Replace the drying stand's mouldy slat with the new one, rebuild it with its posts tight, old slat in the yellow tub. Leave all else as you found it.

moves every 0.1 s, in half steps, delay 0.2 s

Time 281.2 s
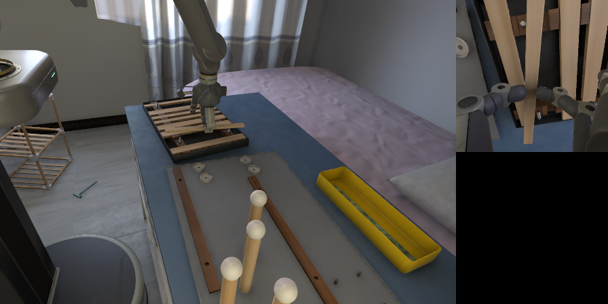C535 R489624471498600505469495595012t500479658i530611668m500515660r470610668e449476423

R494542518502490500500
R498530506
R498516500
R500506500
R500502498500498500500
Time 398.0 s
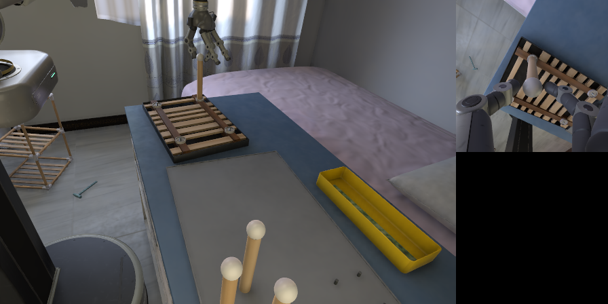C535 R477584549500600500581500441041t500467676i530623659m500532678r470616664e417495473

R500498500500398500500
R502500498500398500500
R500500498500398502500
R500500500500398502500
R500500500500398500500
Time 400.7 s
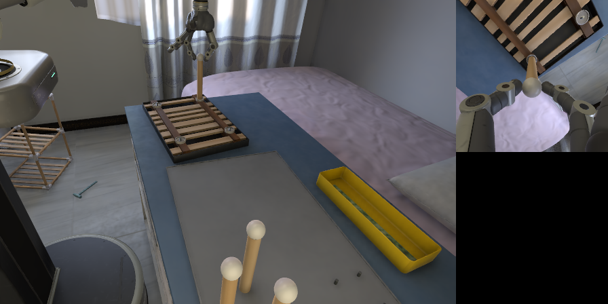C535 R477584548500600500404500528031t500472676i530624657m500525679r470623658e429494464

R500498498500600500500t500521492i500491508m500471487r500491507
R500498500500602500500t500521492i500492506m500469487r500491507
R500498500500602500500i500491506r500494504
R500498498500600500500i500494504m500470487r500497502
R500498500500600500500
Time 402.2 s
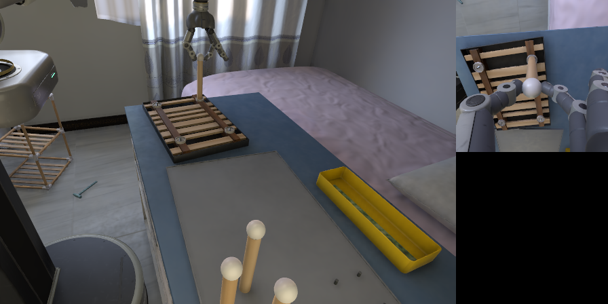C535 R477585548500600500598500518026t500474675i530604673m500523677r470606672e420494471

R500498500500600500500
R500498500500600500500e480506514
R500498500500602500500
R500498500500602498500
R500498500500602498500
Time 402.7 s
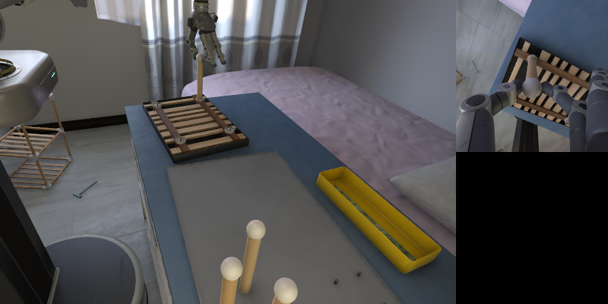C535 R477585548499600500577500436026t500474675i530604673m500523677r470606672e416496473

R500498500500600500500
R500498500500602500500
R500498500500602500500
R500498500500600500500
R500498500500600500500
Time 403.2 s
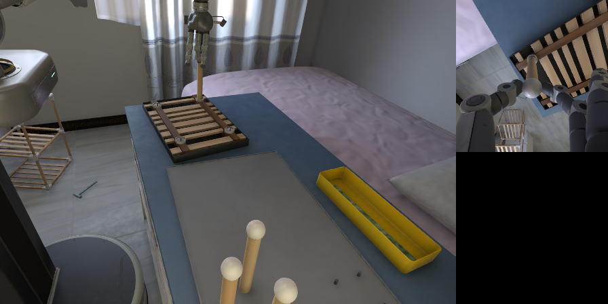C535 R477585548500600500480500402026t500474675i530604673m500523677r470606672e412498476

R502498498500572500500
R502496498500530500500
hold
hold
Rt500513496i500502498m500479493r500502499
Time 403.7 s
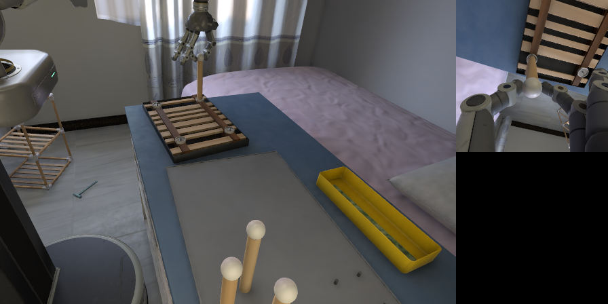C535 R477585549500600500421500438025t500475675i530604673m500523677r470606672e410500478

Rt500503499i500501500m500495499r500501500
Rt500499500m500501500
R500498498t500498500i500502499m500502500
Rt500497500i500501500m500502500
Rt500495500i500503499m500504500r500503498
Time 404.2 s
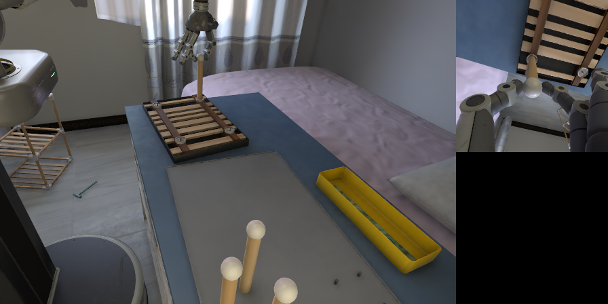C535 R477585549500600500421500438029t500473676i530604673m500526678r470606672e410500478

Rt500490500i500510493m500509500r500508494
Rt500492500i500513491r500515489
Ri500515489r500513490
Rt500499500i500508494m500501500r500509493
R500494500t500496500i500506495m500504500r500507494
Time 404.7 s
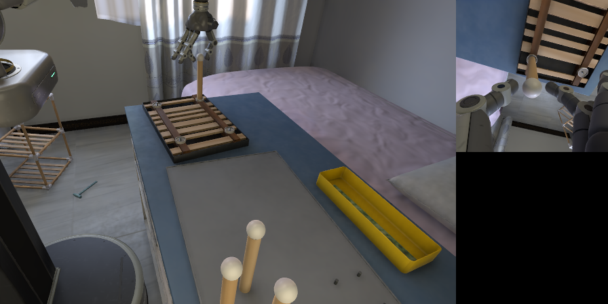C535 R477584548500600500421500439047t500464676i530615665m500534678r470613667e410500478

R500488500i500504496r500507494
R500472498
R500458498i500504497
R502442490500494500500
R507434474500488500500
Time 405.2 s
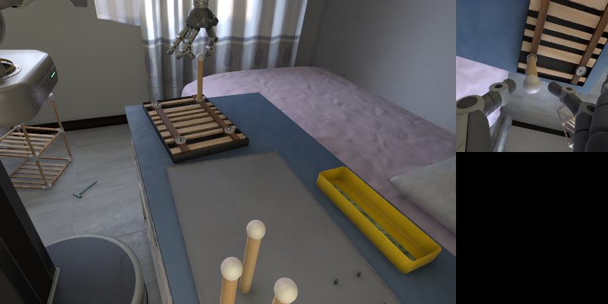C535 R477580548500600500421500439055t500460676i530620661m500538678r470624658e410498478

R511448442500480500500
R516474410500468500500
R520494388498458500500
R523502378498452500500
R523504372498450500500
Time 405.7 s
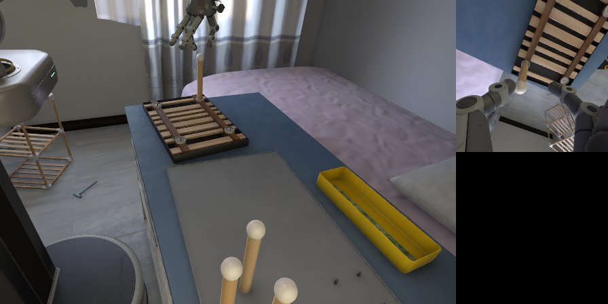C535 R480568533500600501435501424055t500460676i530625656m500538678r470624657e406483472

R523502370498450500500
R525502373498452500500
R525504375498452502500
R525504373498452502500
R523502372500452500500
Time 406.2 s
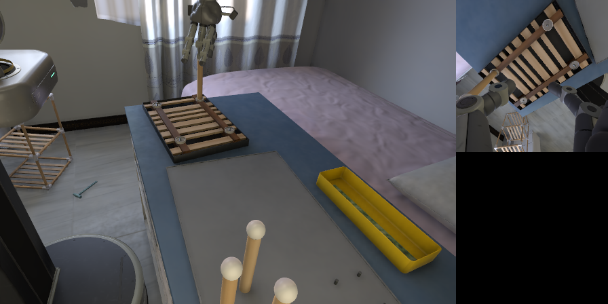C535 R487570498500600500478501403055t500460676i530625656m500538678r470624657e406463456

R523502370500450500500
R525502373498450500500
R525502375498452500500
R525504375498452500500
R523504372498452500500
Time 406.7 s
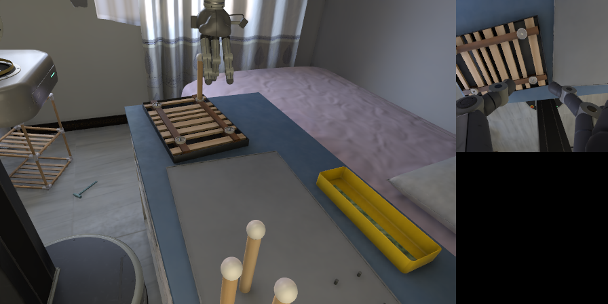C535 R493570467500600501521501402055t500460676i530625656m500538678r470624657e412452438

R525502371498452500500
R525502373500450502500
R525504375500450502500
R523504372500452500500
R523502372498452498500
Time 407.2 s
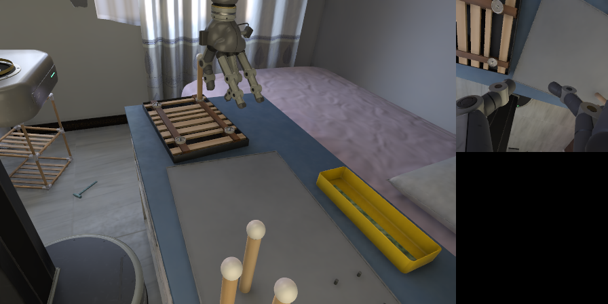C535 R500572428500600500567501426055t500460676i530625656m500538678r470624657e418448421

R523502374498450500500
R525504375500450500500
R527504373500452500500
R525504371500452500500
R523504372500450500500
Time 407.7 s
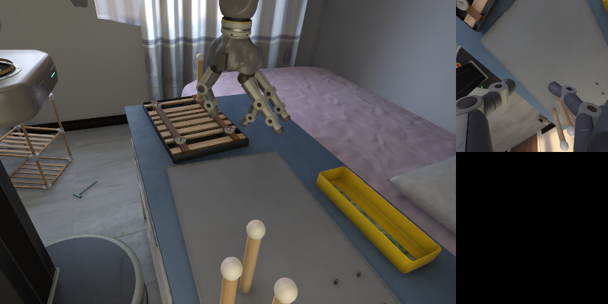C535 R507573393500600500593500464055t500460676i530625656m500538678r470624657e425448406

R523504374498450500500
R523504372498452498500
R525502373500452498500
R525502375500452500500e529534439
R523506380500454500500
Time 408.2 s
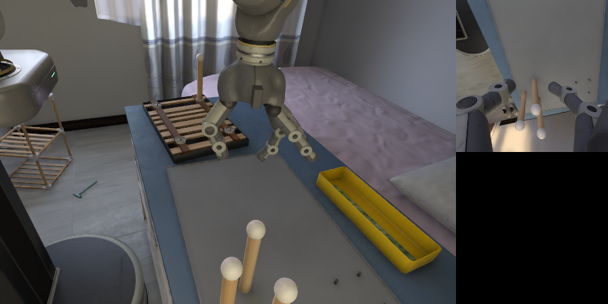C535 R514574357500600500599500511055t500460676i530625656m500538678r470624657e434453389

R518520404500462500500
R514536430498472498500
R509542460498484498500
R504536486
R500522498
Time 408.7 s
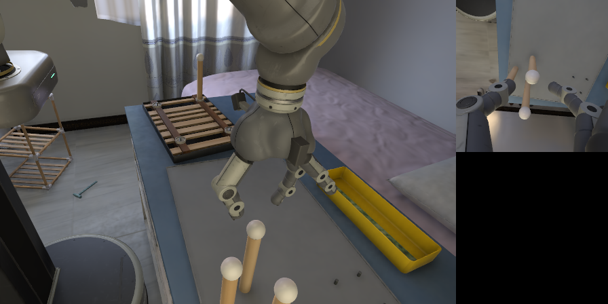C535 R519578332499600500590500543055t500460676i530625656m500538678r470624657e442463373

R498508502
hold
hold
R502514502500498500500t500502500m500498500
R502530502t500505500m500495500
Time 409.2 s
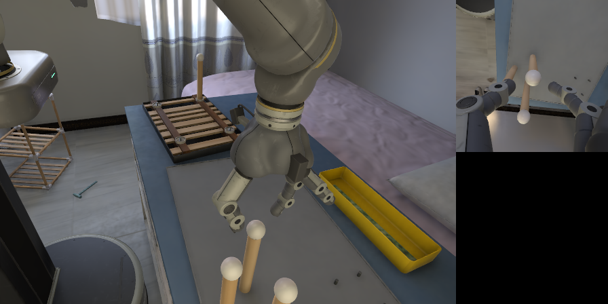C535 R519583330500600500589500546055t500460676i530625656m500538678r470624657e444465371

R502538500m500495500
R502536500t500505500m500495500
R500526502t500505500m500495500
R500514502t500505500m500495500
R500506500t500505500m500495500
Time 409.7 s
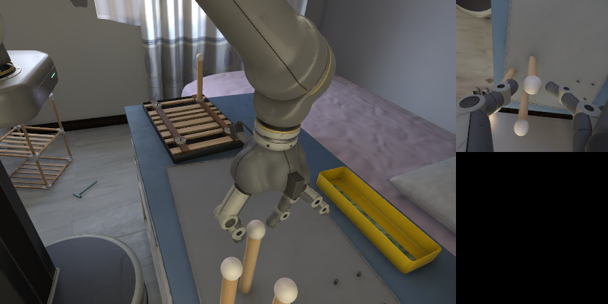C535 R520591330500600500589500546045t500465676i530625656m500533678r470624657e446469370

R500502500t500505500m500495500
Rt500505500m500495500
Rt500505500m500495500
Rt500505500m500495500
R500500500t500504498i500498502m500492497r500499501
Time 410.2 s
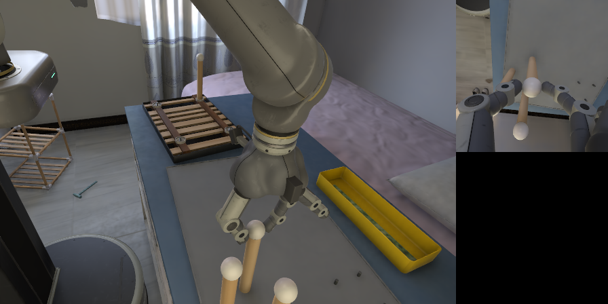C535 R520593330500600500589500546032t500471676i530625656m500526678r470624657e447470370

Rt500509497i500493506m500484494r500495504
Rt500513495i500493506m500477491r500492507
Ri500492506m500479492r500493506
Rt500514495i500492506m500478492r500492506
R500498500i500492506r500491506
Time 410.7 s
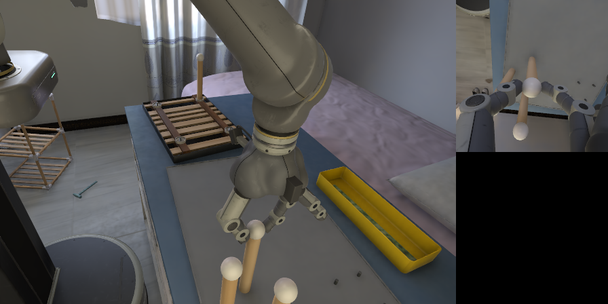C535 R520593331500600500589500546027t500473675i530619662m500524678r470619662e447470370

R500486500i500492505r500493505
R498470504500498500500i500492505r500492505
R492456518500490500500i500492505r500492505
R483448538500480500500i500492505
R470460567500466500500i500492504r500495502
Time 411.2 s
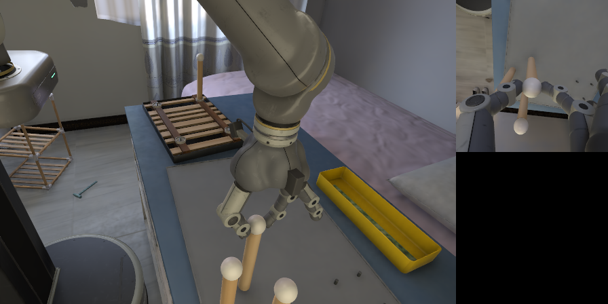C535 R519590331500600500588500547027t500474675i530608669m500524678r470609670e446468370

R460478591500454500500
R454490605500448502500i500495502r500496502
R452492609500444502500i500496502r500495502
R450492611500444502500
R450492611500444502500
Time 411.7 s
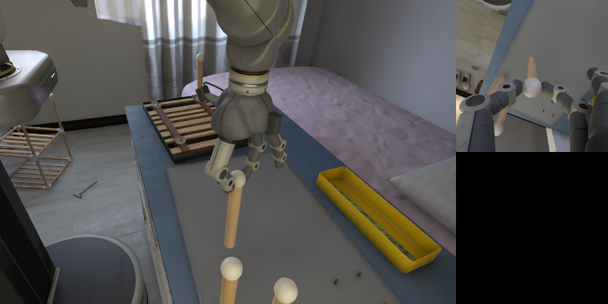C535 R509581354500600500563500578027t500474675i530597675m500524678r470599674e434455378

R451492613502444502500
R452492611502444500500
R452492611502444500500
R450492611500444502500
R452492611500444502500
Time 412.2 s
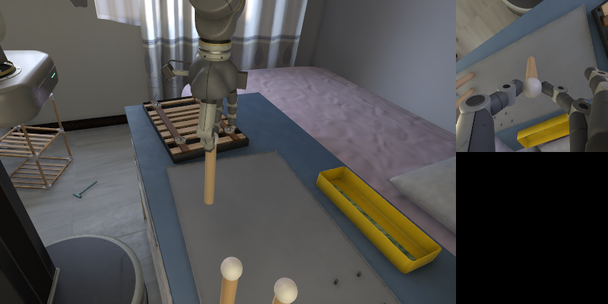C535 R496579384501600500513500599027t500474675i530594677m500524678r470595676e422446387

R452492609502444502500
R452492609502444502500
R452494611500444500500
R452494611500444500500
R452492611502444502500
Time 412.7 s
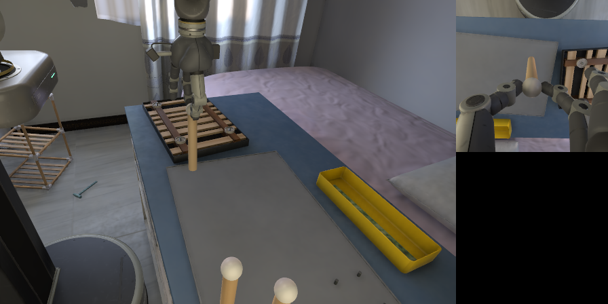C535 R482577415500600499459501591027t500474675i530594677m500524678r470595676e413441394

R452492609502444502500
R452492609502444500500
R450492611502444500500
R452492611500444500500
R452494609500444502500
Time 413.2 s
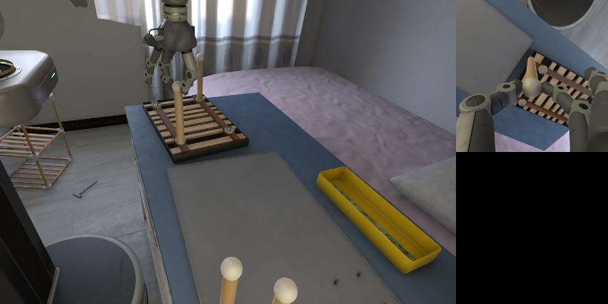C535 R468575446500600500417501556027t500474675i530594677m500524678r470595676e409440401

R452494611502444502500
R452492611502444500500
R452492611502444500500e515514544
R452492611502444500500
R452492611502444500500
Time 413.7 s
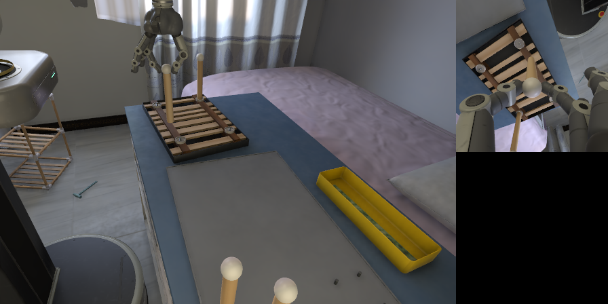C535 R455573476500600499400500505027t500474675i530594677m500524678r470595676e413442410

R452492609500444500500
R452494609500444500500
R452494609502444500500
R454494605502446500500
R462498587502456500500
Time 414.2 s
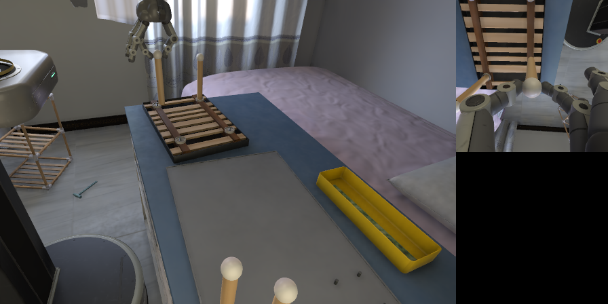C535 R442571504500600499410500457027t500474675i530594677m500524678r470595676e419449424

R471508565502466500500
R483528538502480500500
R492546514502492500500
R500544502
R500528500
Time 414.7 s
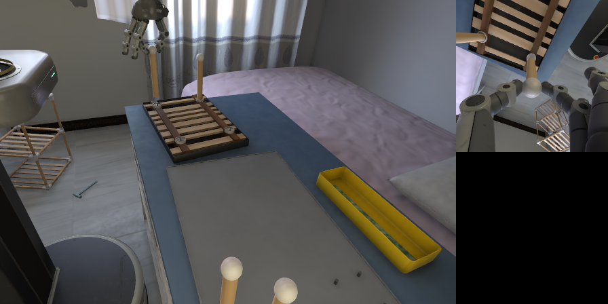C535 R433575525500600499432500427027t500474675i530594677m500524678r470595676e423459438

R500512500
hold
hold
hold
R500500498
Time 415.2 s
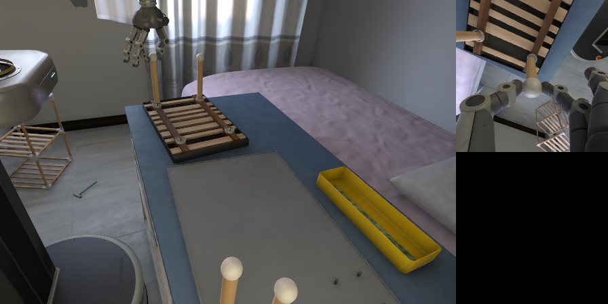C535 R433581526500600500432500426027t500474675i530594677m500524678r470595676e424462441

hold
R498500496
hold
hold
R500502498
R500504498
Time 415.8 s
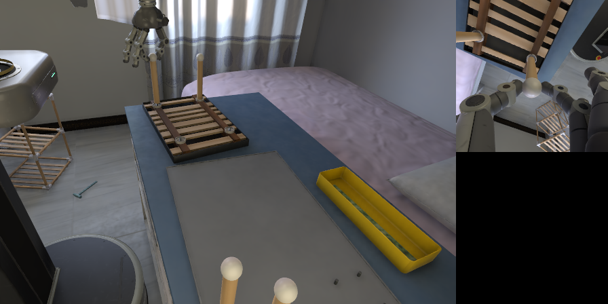C535 R433581525500600500432500426027t500474675i530594677m500524678r470595676e424461440

R500506498
R500506500
R500506500
hold
hold
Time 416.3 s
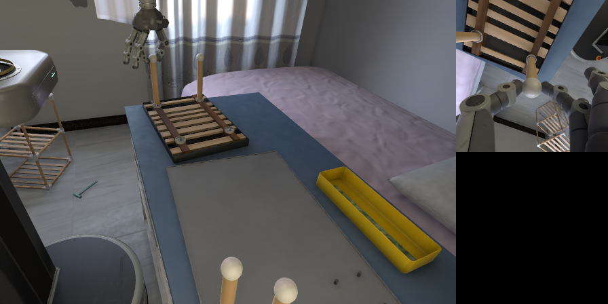C535 R433582525500600500432500426027t500474675i530594677m500524678r470595676e425462440

hold
R500502502500516500500
R502506504500536500500
R502506504500564500500
R500502502500590500500
R500500500500602500500
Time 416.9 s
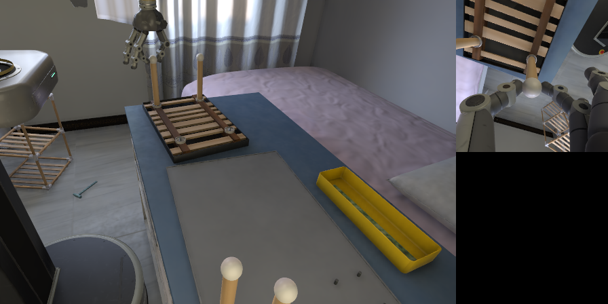C535 R433583525500600500426500433027t500474675i530594677m500524678r470595676e424462441

R500500500500604500500
R500500500500604500500
R500500498500606500500
R500500500500608500500
R500500500500608500500
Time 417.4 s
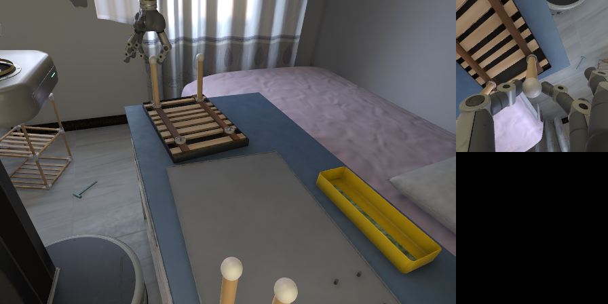C535 R433583526500600500403500524026t500474675i530594677m500524678r470595676e417460444

R500500498500608500500
R500500500500608500500
R498500500498608500500
R498500500498608500500
R498500500500608500500
